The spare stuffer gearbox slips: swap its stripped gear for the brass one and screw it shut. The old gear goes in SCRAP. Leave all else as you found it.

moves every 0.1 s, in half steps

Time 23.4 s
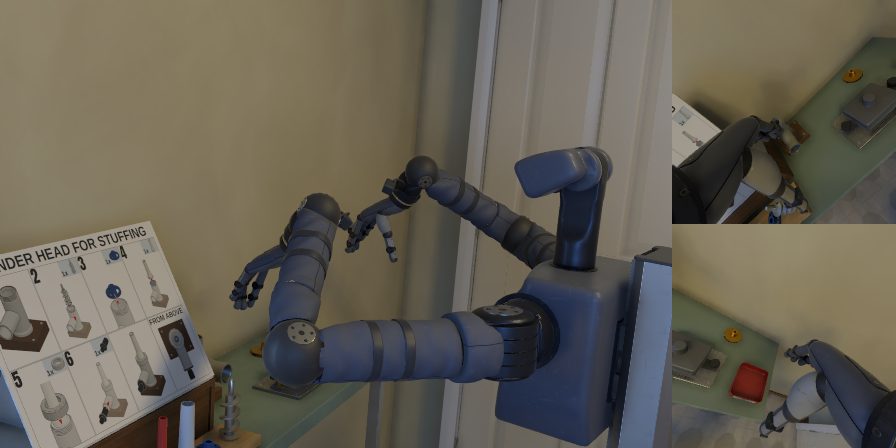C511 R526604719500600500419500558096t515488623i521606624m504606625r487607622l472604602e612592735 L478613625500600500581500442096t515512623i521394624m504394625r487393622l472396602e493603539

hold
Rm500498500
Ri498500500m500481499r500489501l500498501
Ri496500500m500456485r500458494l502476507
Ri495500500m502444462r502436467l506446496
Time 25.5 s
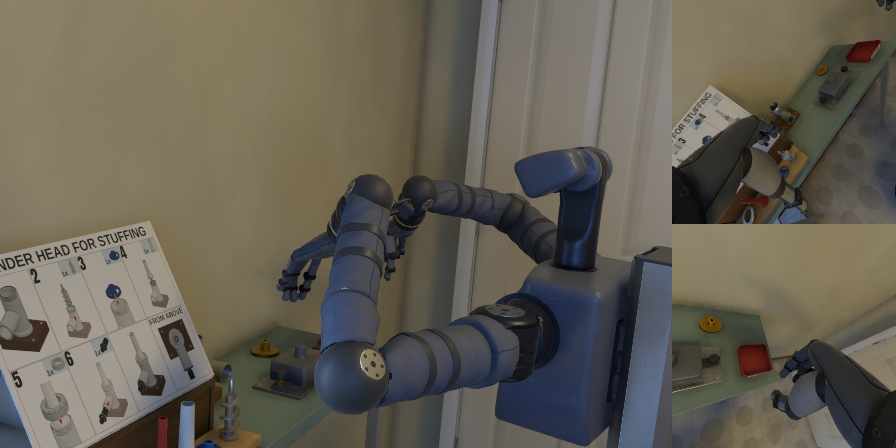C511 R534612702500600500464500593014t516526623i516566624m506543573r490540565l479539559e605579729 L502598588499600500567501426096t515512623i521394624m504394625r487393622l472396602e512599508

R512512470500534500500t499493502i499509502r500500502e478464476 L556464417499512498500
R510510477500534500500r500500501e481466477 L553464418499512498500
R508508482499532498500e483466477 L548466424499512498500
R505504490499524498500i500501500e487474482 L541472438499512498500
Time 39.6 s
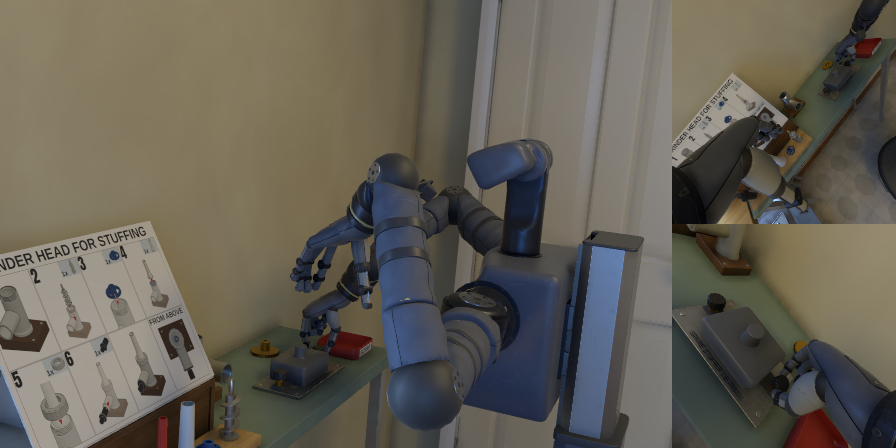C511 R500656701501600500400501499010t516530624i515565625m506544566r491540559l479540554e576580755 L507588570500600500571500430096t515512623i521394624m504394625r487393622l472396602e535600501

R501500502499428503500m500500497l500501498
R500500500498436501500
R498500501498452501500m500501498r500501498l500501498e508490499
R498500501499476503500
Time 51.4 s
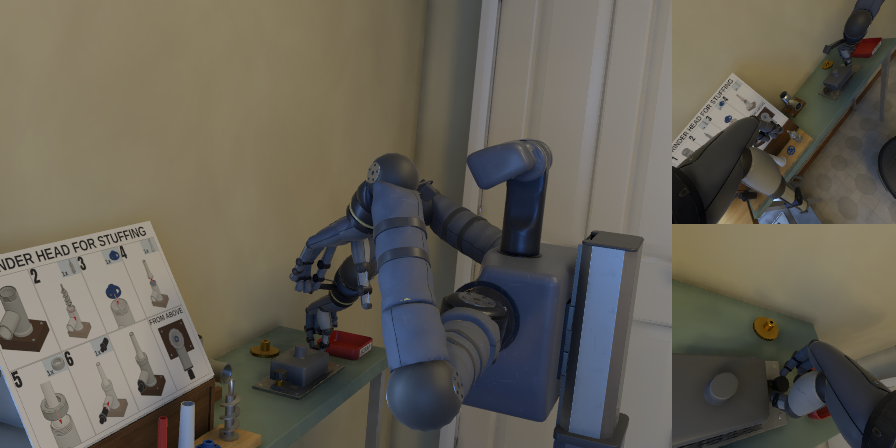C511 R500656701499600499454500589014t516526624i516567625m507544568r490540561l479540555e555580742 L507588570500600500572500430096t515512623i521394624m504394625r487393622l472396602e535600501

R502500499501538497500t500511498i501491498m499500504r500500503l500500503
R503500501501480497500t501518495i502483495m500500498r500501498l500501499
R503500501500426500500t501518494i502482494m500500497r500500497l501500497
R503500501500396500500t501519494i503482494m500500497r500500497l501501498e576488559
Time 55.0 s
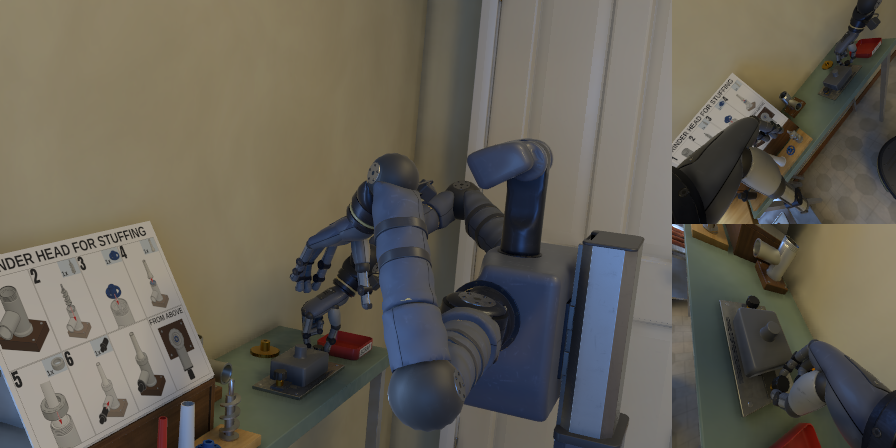C511 R500656701500600500407500463010t516529624i516564625m507543565r490541558l479540553e581577756 L507588570500600500571500430096t515512623i521394624m504394625r487393622l472396602e536599501

Rm500501498l500501499
hold
Rt498519494r500501499l500501499
Rt499511497i501490497
Rt500502500i500498500r500499500l500499500
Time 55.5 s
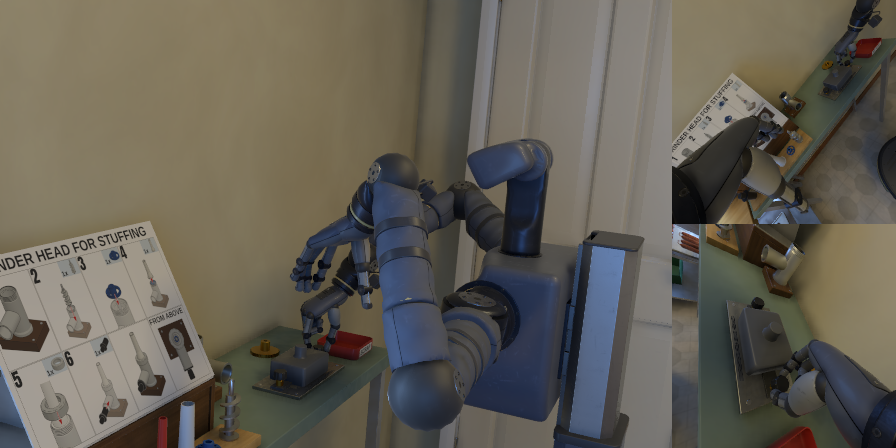C511 R500656701500600500409500459011t517529624i516564625m507544564r490542556l478541551e581577756 L507588570500600500571500430096t515512623i521394624m504394625r487393622l472396602e536599501

R498500501500512500500t500499500i500501500m500499501r500499501l500499501e502514506
R500500500500538500500t500498500i500502500e498530507
R500502500500558500500
R498500501500568500500
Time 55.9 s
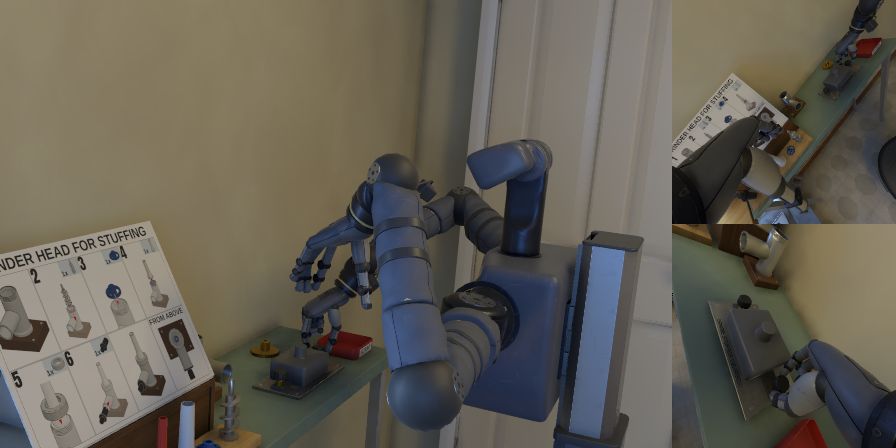C511 R500656701500600499403500476014t517526624i515566625m507544564r490541557l478540552e581581757 L507588570500600500572500430096t515512623i521394624m504394625r487393622l472396602e535600501

R498498501500580500500
R499500498500594500500
R499500498500604500500i500499500e415488451
R499500498502610499500
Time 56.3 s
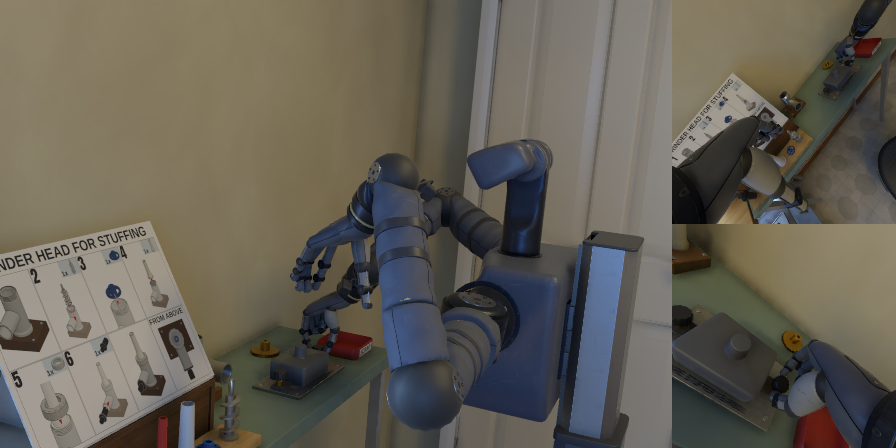C511 R500656701499600499407500537015t517526624i515567625m507543564r490541557l478540552e568581751 L507588570500600500572500430096t515512623i521394624m504394625r487393622l472396602e535600501

R500500500501614497500
R500500500501612497500t498501500i500500501m500500505r500500504l501499504
R502500499501580497500t498502500i500499500m500500510r500499509l501499507
Rt499510498i501491498m500500507r500500506l501500505
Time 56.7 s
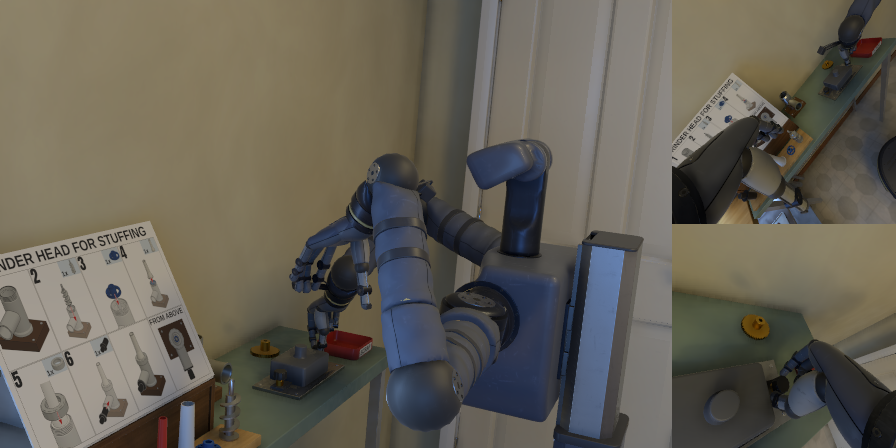C511 R500656701499600499466500594014t515527624i515567626m507543569r490540561l479539556e552582740 L507588570500600500572500430096t515512623i521394624m504394625r487393622l472396602e535600501

R503500501500474500500t501517496i502483495m500501500r500501500l500501500
R503500501500422500500t501517495m500500497r500500497l501500497e552484540
R503500501500394500500t501517495i503483495m500500497r500500497l501500498
R503500501500386500500t501519494i503482494m500500497r500500497l501501498
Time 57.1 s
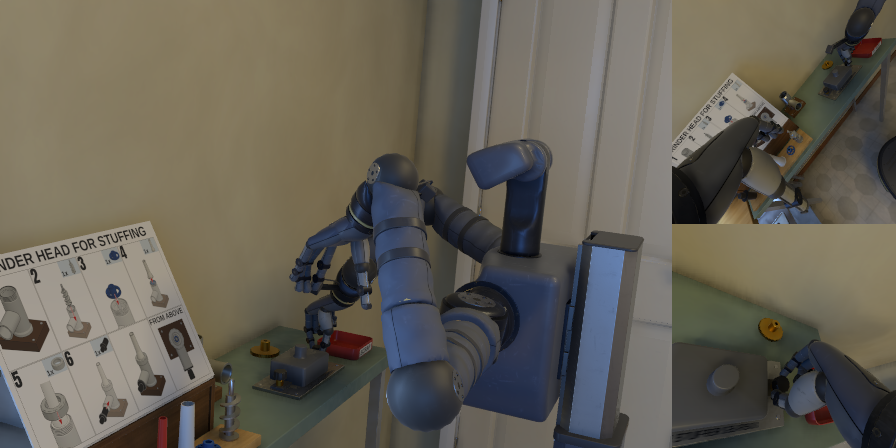C511 R500656701500600499429500571010t516529624i515564625m507543569r490540562l479539556e561580746 L507588570500600500571500430096t515512623i521394624m504394625r487393622l472396602e535600501

R503500501500388500500l500501498
R501500502500392500500m500500497r500500497l500500498
R501500502501402502500t500519494m500500497r500501497l500500498e566492528
R501500502499420503500
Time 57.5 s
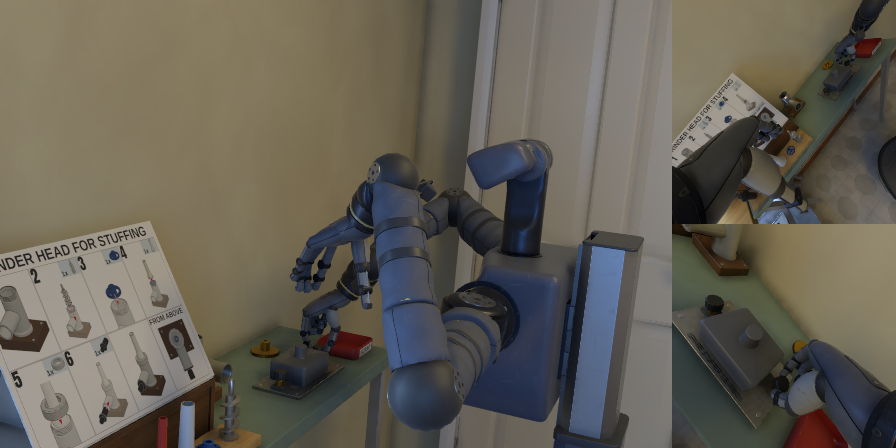C511 R500656701500600500400500501010t516529624i515564625m507544566r490541558l479540553e577581756 L507588570500600500572500430096t515512623i521394624m504394625r487393622l472396602e536599501

R499500503498432501500m500501497l500501498
R499500503498438501500t499515495i502485495m500501499
R497500503499462503500t500506499i501494499m500500501l501500500e506492498
R497500503499490503500t500499500i500501500r500500501l500499501
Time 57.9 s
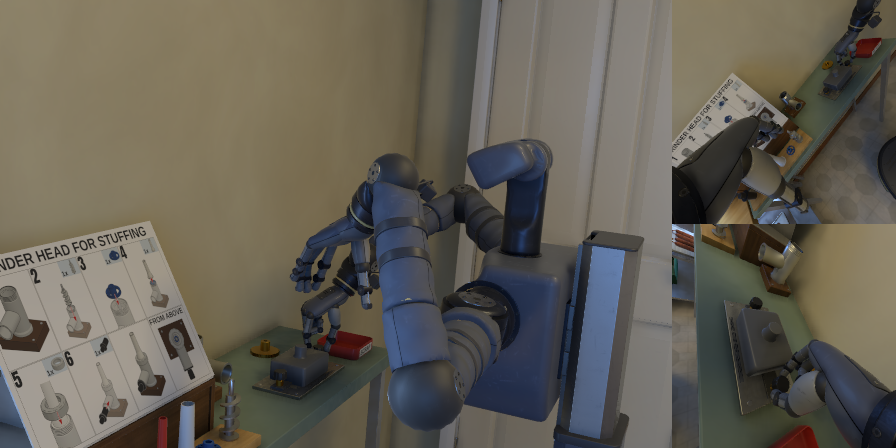C511 R500656701500600500408500461011t516528624i515564625m507544564r490542557l479541552e581579757 L507588570500600500571500430096t515512623i521394624m504394625r487393622l472396602e535600501

R498500501500522500500t500498500i500502500e498506501
R498502501499550498500t500498500i500503500
R498500501500564500500
R498500501500576500500
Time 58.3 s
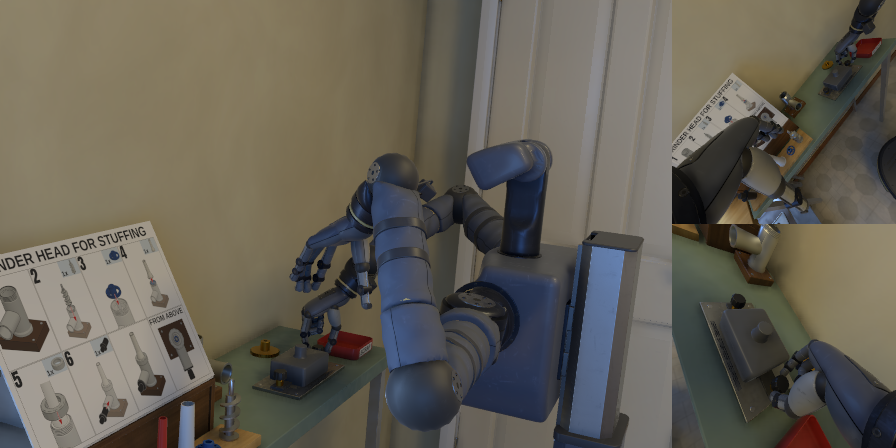C511 R500656701500600500401500489015t516526624i515567625m507544565r490541558l478540553e580580756 L507588570500600500572500430096t515512623i521394624m504394625r487393622l472396602e535600501

R500498500500590500500m500500502r500499501l501500502
R499500498500602500500t499499500m500499505r500499504l501499502
R499500498500608500500r500499503l501499502e410486444
R499500498502612499500i500501500m500500502r500499503l500499502
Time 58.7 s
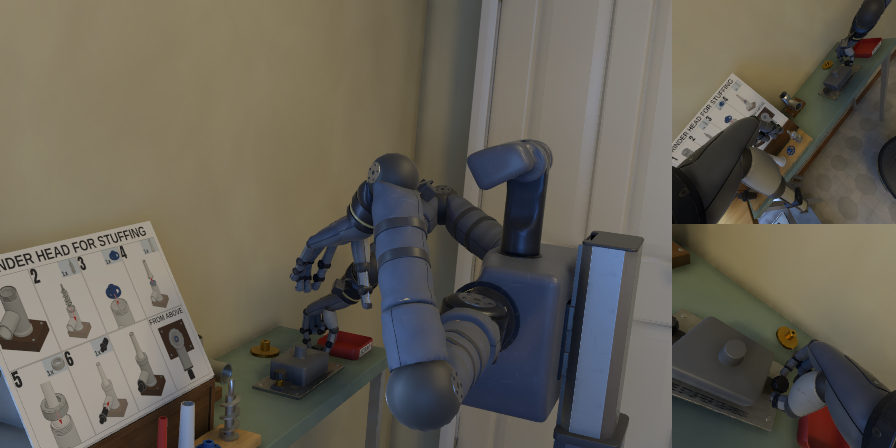C511 R500656701499600499418500557016t516525624i515568625m507543569r490540561l479539555e565579749 L507588570500600500572500430096t515512623i521394624m504394625r487393622l472396602e535600501

R500500500501614497500m499500502r500500502
R501500497501596497500t499505500i500496500m499501505r500500505l500500505
R502500499501552497500
R502500499499498498500i500495500
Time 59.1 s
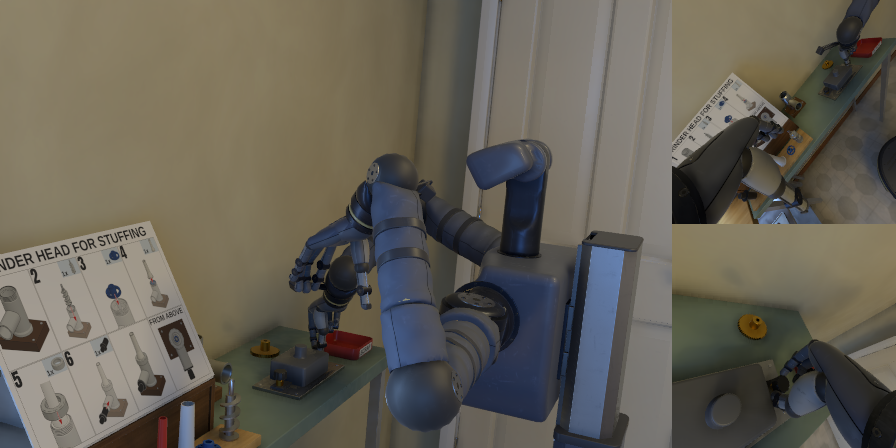C511 R500656701499600500469500595013t515528624i515567626m506543573r491540565l479539559e552580739 L507588570500600500571500430096t515512623i521394624m504394625r487393622l472396602e535600501

R503502501500440500500t500504499i500496499m500500501l500501500
R503502501500402500500t501510497i502489497m500500497r500500497l500500498
R503500501500388500500t501517494i503483494l501500497e585494562
R503500501500388500500t501519494i503482494m500500497l501500497
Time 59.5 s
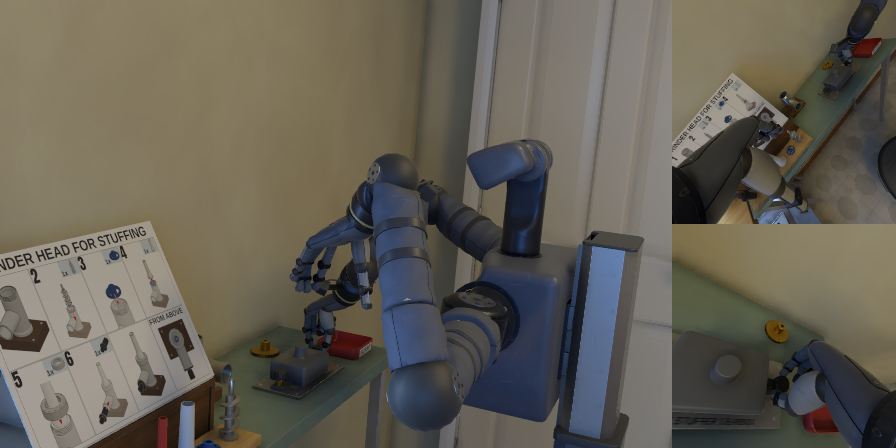C511 R500656701500600499421500561011t516529624i516565625m506544572r491540564l479539558e564579748 L507588570500600500571500430096t515512623i521394624m504394625r487393622l472396602e535600501

R500500500500390500500t500520494i502482494m500500497r500500497
R500500500500396500500m500500497l501500497e577500539
R501500502499412503500m500500497r500500497e555488520
R501500502499428503500t500519494i503482494m500500497r500500497l500500498
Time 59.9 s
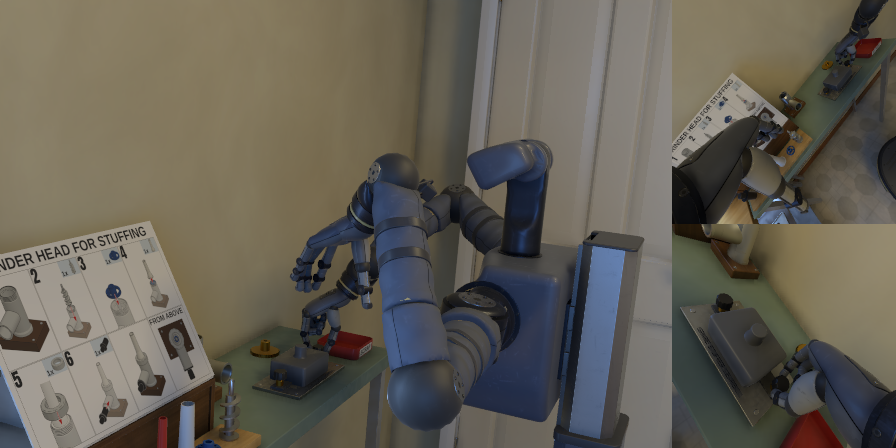C511 R500656701500600500400500492010t516529624i515565625m506544569r491540561l480539555e579579756 L507588570500600500572500430096t515512623i521394624m504394625r487393622l472396602e535600501

R499500503498436501500m500500497l500500498
R496500501498452501500t500510498i502491498m500500499r500500499l500500499
Rt501500500i500499500m500500502r500500502l500500501
R498500501500510500500t500499500i500502500m500500502r500500502e498506501
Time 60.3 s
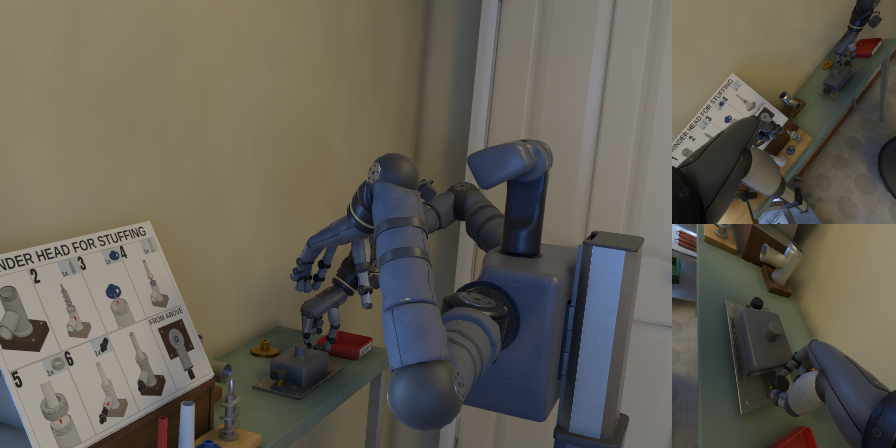C511 R500656701500600500408500460012t517528625i515565625m506544567r491540559l479539553e581578756 L507588570500600500571500430096t515512623i521394624m504394625r487393622l472396602e535600501

R500500500500540500500t499498500i499503500e498524507
R500500500500560500500i500502500
R498500501498570501500
R497500499500584500500
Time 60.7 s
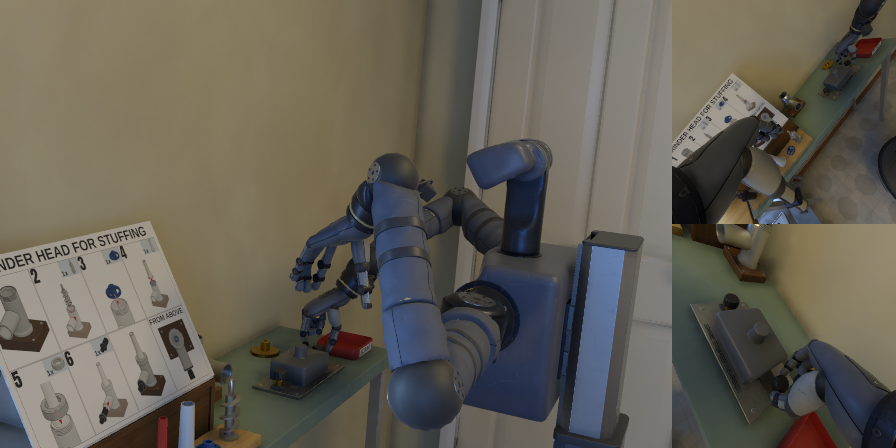C511 R500656701500600499400500498015t516526625i515568625m506544568r491540561l479539555e579581756 L507588570500600500571500430096t515512623i521394624m504394625r487393622l472396602e535599501

R499500498500596500500i500499500
R499500498500606500500t500499500i499500500m500500502r500500501l500500501
R499500498500612500500e406490439
R500500500502614499500m500500502r500500502l500500502
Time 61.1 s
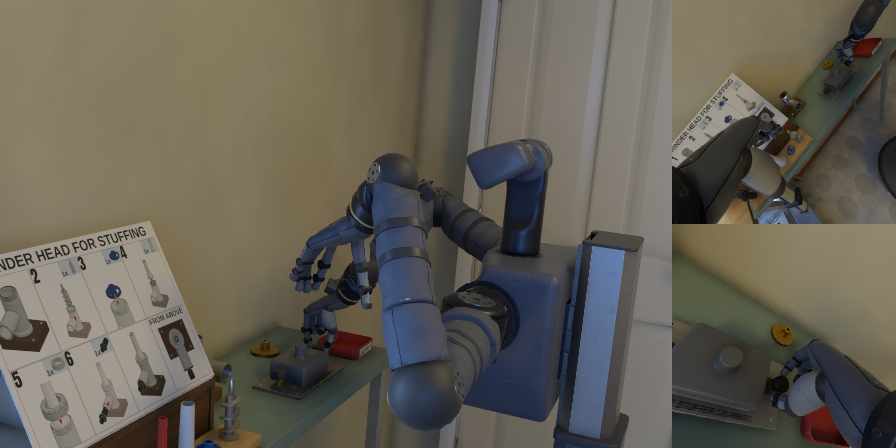C511 R500656701499600498426500567015t516526625i515568625m506544569r491540562l479539555e563581748 L507588570500600500572500430096t515512623i521394624m504394625r487393622l472396602e535599501

R500498500501608497500t499504500i500497500m500500505r499501504l500500504
R501500497501570497500t499504499i501497499m500500504
R501500497501522497500t500510498i502491498m500500501r499501501l500500501
R503500501499462498500t501516495i503484495m500500497r500500497l501501498
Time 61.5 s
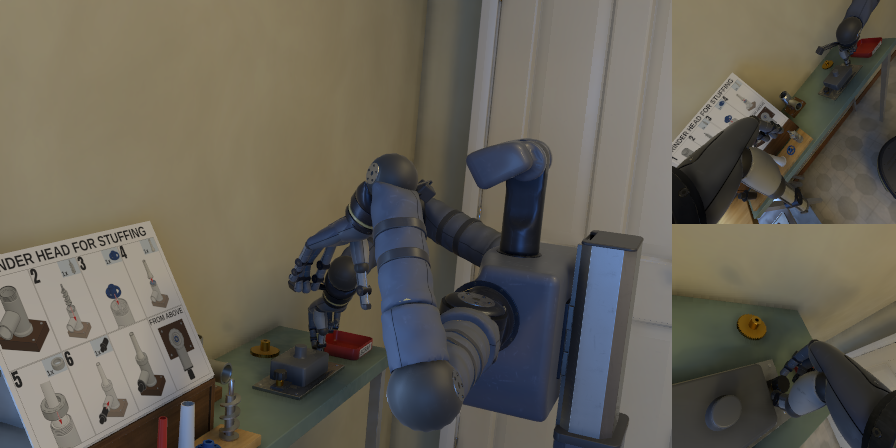C511 R500656701499600500468500595012t515528624i515566625m507543573r490541565l479539559e552582739 L507588570500600500571500430096t515512623i521394624m504394625r487393622l472396602e536599501

R503500501499414498500t502519494i503480494r500500497
R503500501500392500500m500500497r500500497l501501497
R501500502501386502500m500500497r500500497e592500562
R501500502500388500500i502482494m500500497l500500498
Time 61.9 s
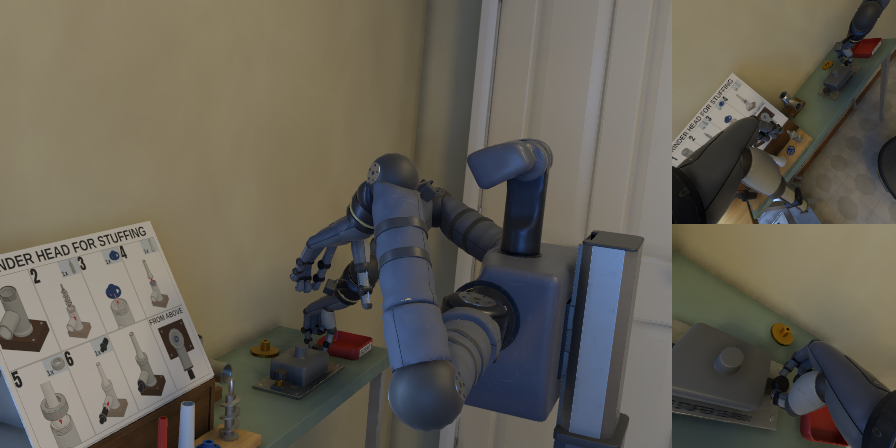C511 R500656701500600500414500551010t516529624i516564625m507544569r490541561l479540555e567581751 L507588570500600500571500430096t515512623i521394624m504394625r487393622l472396602e536599501

R500500500500394500500t500519494m500500497r500500497l500500498
R500500500498406501500m500500497l500500498e564494527
R501500502498422501500
R501502502498432501500m500500497r500501498l500501498
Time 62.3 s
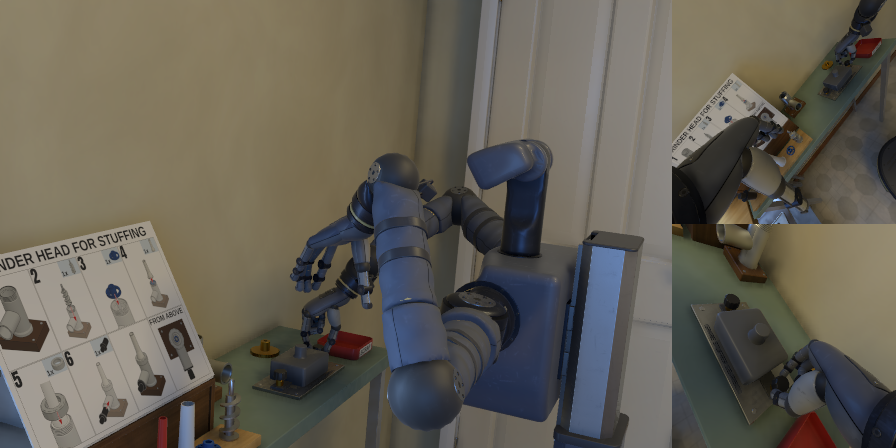C511 R500656701501600500401501485010t517529624i515564625m507544565r490540559l479540553e580580757 L507588570500600500572500430096t515512623i521394624m504394625r487393622l472396602e535600501

R499500503499442503500e513492501
R499500503499468503500
Rm500501499r500501499l500501499
R496500501
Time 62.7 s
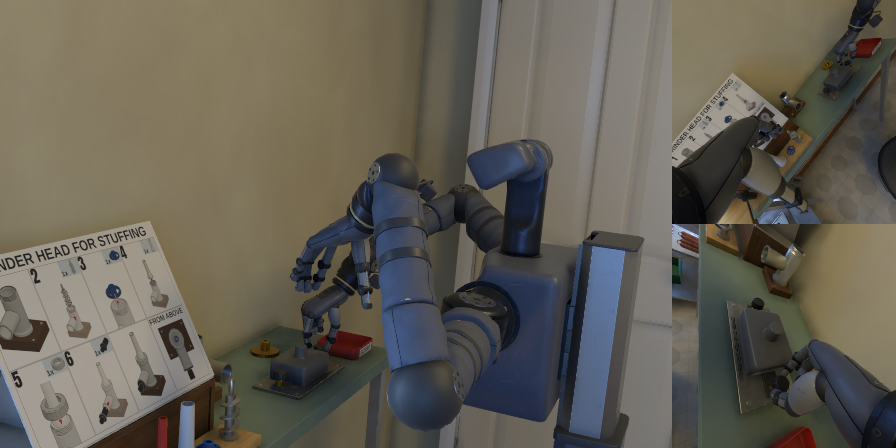C511 R500656701499600500409499459010t517529624i515564625m507544563r490541557l478541552e582579757 L507588570500600500572500430096t515512623i521394624m504394625r487393622l472396602e535600501

hold
Rt500513497i502489497
Rt500503499i501497499
R498500501500510500500t500499500i500501500
R498502501500534500500t500498500i500503500e496508501
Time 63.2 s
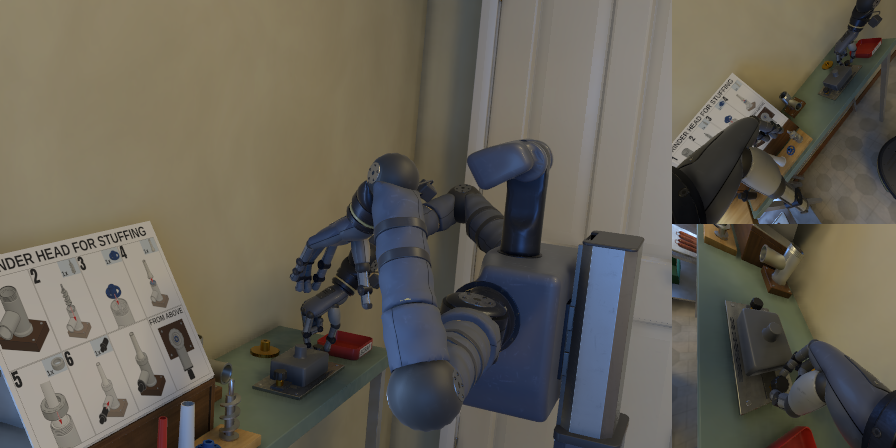C511 R500656701500600500407500462013t517527624i515565625m507545563r490542557l478542551e582579757 L507588570500600500571500430096t515512623i521394624m504394625r487393622l472396602e535600501

R500502500499558498500
R500500500500570500500
R497498499500582500500
R499500498500594500500
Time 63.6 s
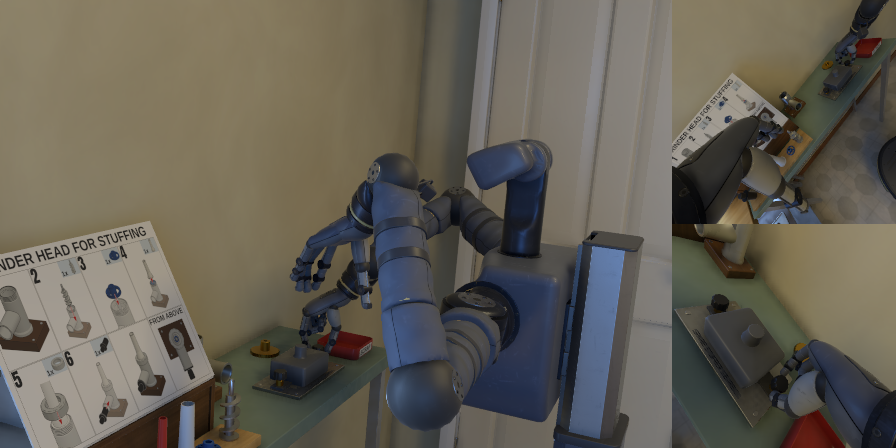C511 R500656701500600500400500502015t517526624i515567625m507545563r490542557l478542551e576581755 L507588570500600500572500430096t515512623i521394624m504394625r487393622l472396602e535600501

R500500500500604500500i500499500e418490454
R500500500500610500500
R499500498502614499500t500499500i499500500m500499503r500499502l500499501
R499500498501614497500t498502500m500499509r500498507l501498506e414500432
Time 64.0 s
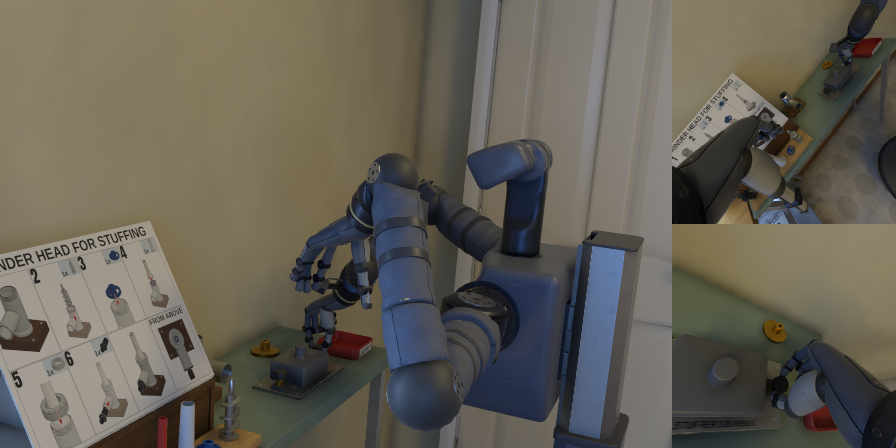C511 R500656701499600499430500571015t517526624i515567625m507545563r490542557l478542551e559580745 L507588570500600500571500430096t515512623i521394624m504394625r487393622l472396602e535600501

R501500497501580497500t498504500i500497501m499499511r500498509l501497508
R502500499
R503502501501472497500t500501500i501498500
R503502501499422498500t501508498i501493498m500501500r500501500
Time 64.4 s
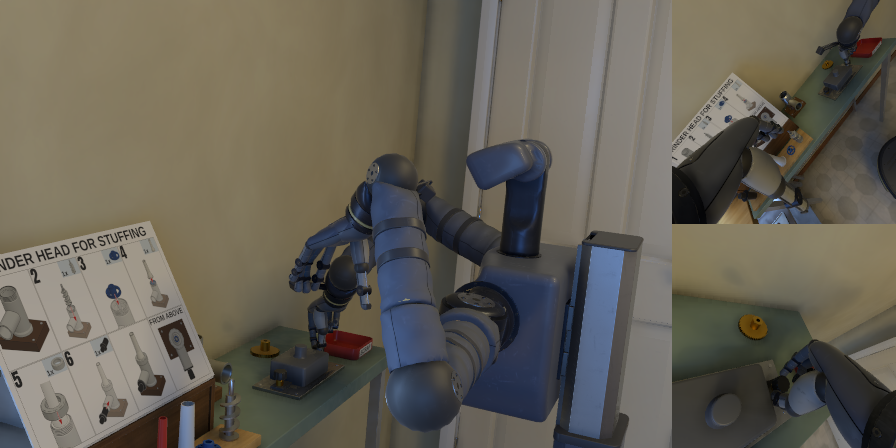C511 R499656701499600500460500592012t515528625i515567626m506543574r490540566l479539559e553580740 L507588570500600500571500430096t515512623i521394624m504394625r487393622l472396602e535600501

R503500501500394500500t501515495i502486495m500500497r500500497l500500498
R503500501500386500500t501520494i503482494l501500497
R503500501500388500500t500519494m500500497r500500497e593506559
R501498502500394500500t499519494i502482494m500500497r500500497l501501497
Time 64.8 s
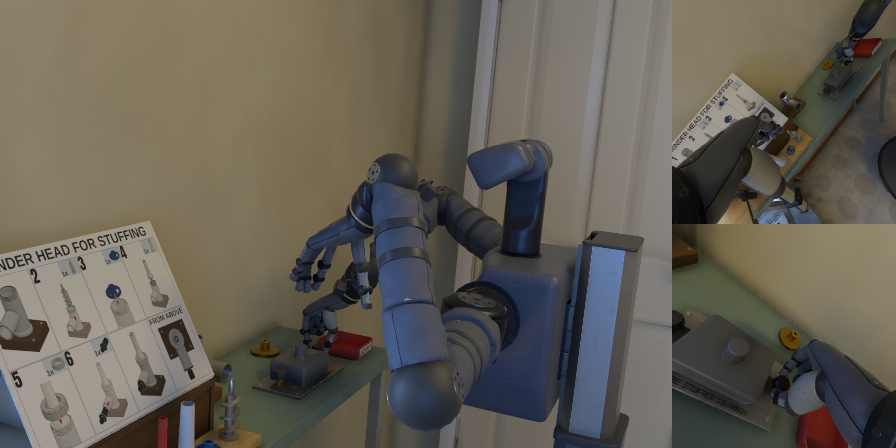C511 R500656701501600500407501536009t517530624i516565625m506543571r490540563l479539557e570580752 L507588570500600500571500430096t515512623i521394624m504394625r487393622l472396602e535600501

R501500502499404503500i502482494m500500497r500500497e566496528
R499500503499420503500m500500497r500500497l500500498
R499498503498432501500m500500497r500500497l500500498
R499498503498440501500t499515495i502486495
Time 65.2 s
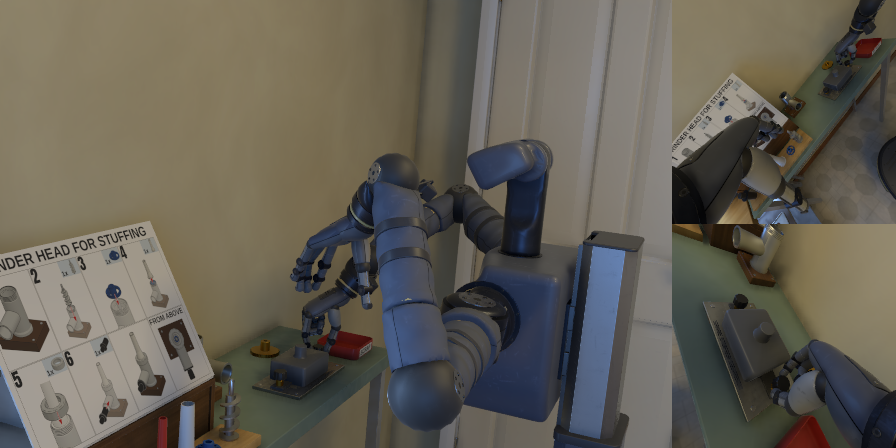C511 R500656700500600500403500476009t517530624i516564625m506544567r491540559l479539554e580579756 L507588570500600500572500430096t515512623i521394624m504394625r487393622l472396602e535600501

R497498503499462503500t500506499i501494499m500500501r500500501l500501500e509494501
R496498501498490501500t500499500i500501500l500500501
R498500501500522500500t500498500i500502500e496504500
R498500501500550500500t499498500i500503500
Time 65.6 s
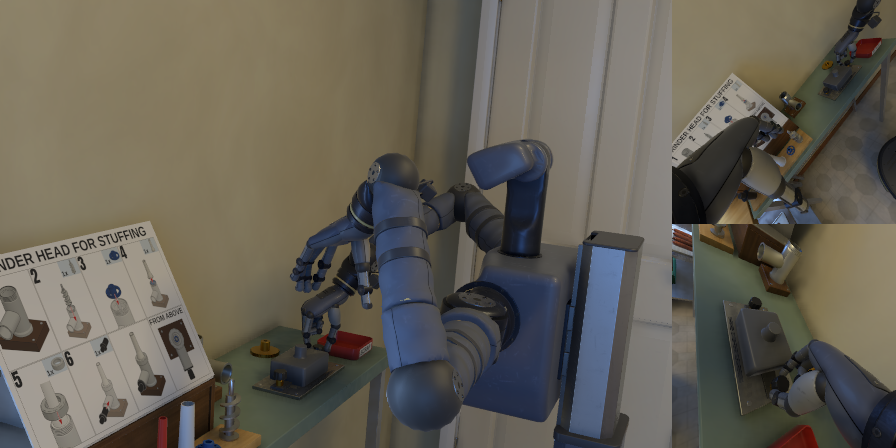C511 R500656701500600500406500466012t518528624i516566625m506543568r491540560l479540554e581579757 L507588570500600500571500430096t515512623i521394624m504394625r487393622l472396602e535600501

R498500501500564500500
R498500501500576500500
R498500501500590500500i500499500
R499498498500602500500e425490460
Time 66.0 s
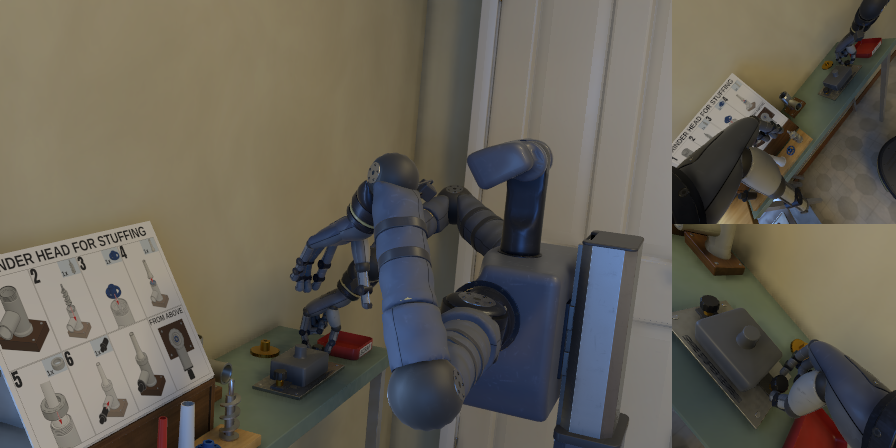C511 R500656701500600500402500521015t517526625i516568625m506544568r491540560l479540554e574580754 L507588570500600500571500430096t515512623i521394624m504394625r487393622l472396602e535599501

R499500498500608500500
R499500498500612500500
R499500498501614497500e413496433
R500500500501596497500t498502500i499498500m500500506r499500506l500499506
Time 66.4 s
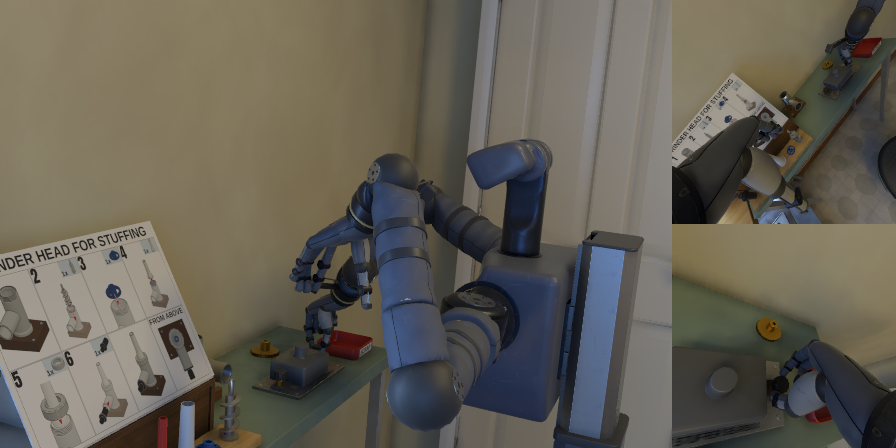C511 R500656701499600499440500580014t517526625i516567625m506544568r491540560l479540554e556579742 L507588570500600500572500430096t515512623i521394624m504394625r487393622l472396602e535600501

R501500497501552497500t499508499i500494499m500500505r499501505l500500505
R502500499501498497500t500515496i502487496m500500501r500501501l500500501
R503500501500440500500t502520494i503481494m500500497r500500497
R503500501500402500500t501518494r500500497l501501497
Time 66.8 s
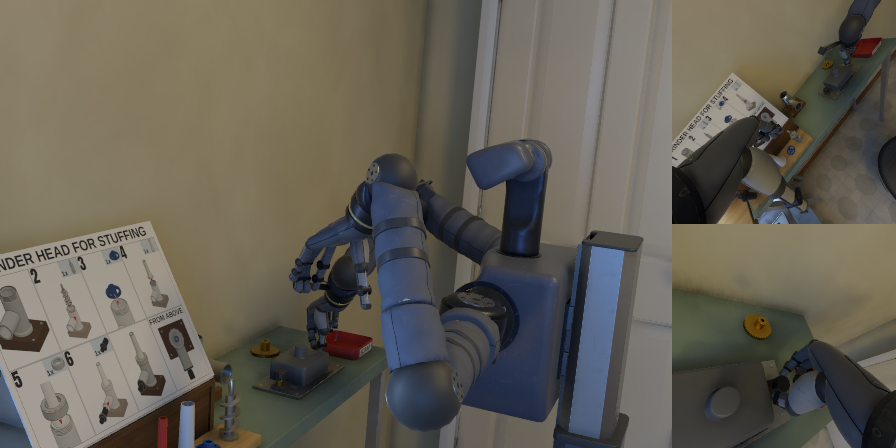C511 R500656701500600500459500591010t516530624i516565625m506543571r490540564l479539558e555579741 L507588570500600500571500430096t515512623i521394624m504394625r487393622l472396602e535600501

R503500501500388500500t501519494i502482494m500500497r500500497l501501498
R501500502500388500500m500500497r500500497l501501498e592504562
R501500502500392500500m500500497r500500497l500500498
R501500502500398500500m500500497r500501497l500500498e577500539
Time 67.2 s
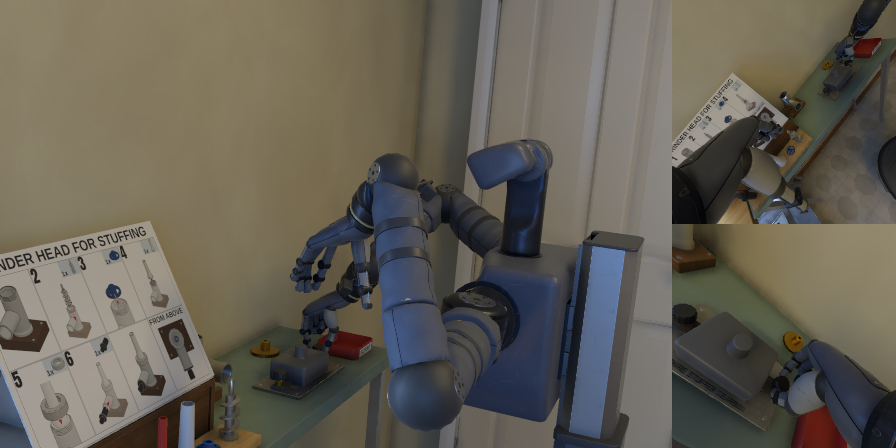C511 R500656700501600500403501526009t517530624i515564625m506543567r490540560l479540554e573580753 L507588570500600500571500430096t515512623i521394624m504394625r487393622l472396602e535600501

R501500502499414503500e555490520
R501500502499428503500t499519493m500500497r500501498l500501498
R499500503498436501500
R497500503498450501500t499510497i501490497m500500499
